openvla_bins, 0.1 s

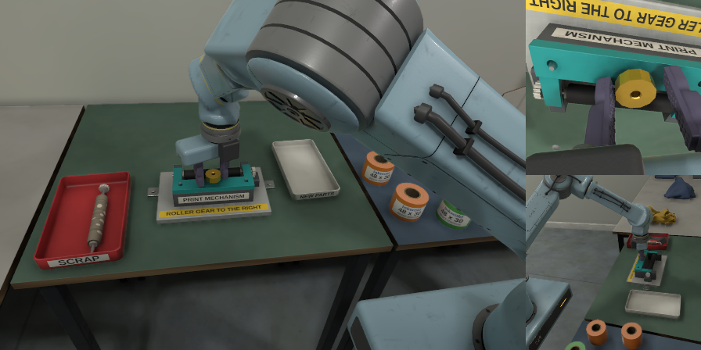R -81 -4 671, -7 77 64, -86 29 -43, 38. Camera 510, 7 -77 -64

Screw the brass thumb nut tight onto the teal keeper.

126 127 130 131 97 102 135
